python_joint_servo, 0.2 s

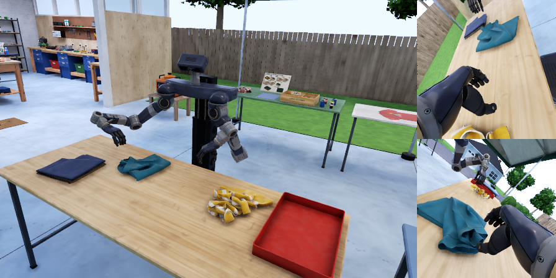R joints 64 56 -53 70 109 -106 -80, 446 -290 944, 1 44 -90, 3 90 44, 57, tips 15 11 125, 21 83 125, 4 83 125, -13 83 122, -27 85 109. L joints 82 38 -49 117 80 -115 -47, 330 289 937, 0 1 -100, -46 89 1, 57, tips 15 -11 124, 21 -83 126, 4 -83 125, -12 -84 122, -28 -85 109. Torso joints 544. Base. Camera 1528 967 1627, -81 -46 -37, -51 86 4
right.servo_j([1.114, 0.975, -0.926, 1.216, 1.907, -1.858, -1.401])
right.gripper.move(0.057)
right.move_thumb(0.015, 0.011, 0.125)
right.move_index(0.021, 0.083, 0.125)
right.move_middle(0.004, 0.083, 0.125)
right.move_ring(-0.013, 0.083, 0.122)
right.move_little(-0.027, 0.085, 0.109)
left.servo_j([1.428, 0.661, -0.855, 2.038, 1.393, -2.012, -0.814])
left.gripper.move(0.057)
left.move_thumb(0.015, -0.011, 0.124)
left.move_index(0.021, -0.083, 0.126)
left.move_middle(0.004, -0.083, 0.125)
left.move_ring(-0.012, -0.084, 0.122)
left.move_little(-0.028, -0.085, 0.109)
torso.move(0.544)
base.move(0.000, 0.000, 0.000)

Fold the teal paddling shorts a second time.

right.servo_j([1.087, 0.966, -0.963, 1.146, 1.965, -1.866, -1.474])
right.gripper.move(0.050)
right.move_thumb(0.015, 0.014, 0.125)
right.move_index(0.021, 0.080, 0.125)
right.move_middle(0.004, 0.080, 0.125)
right.move_ring(-0.013, 0.079, 0.122)
right.move_little(-0.027, 0.082, 0.109)
left.servo_j([1.428, 0.659, -0.856, 2.038, 1.392, -2.012, -0.815])
left.move_index(0.021, -0.082, 0.126)
left.move_little(-0.028, -0.086, 0.109)
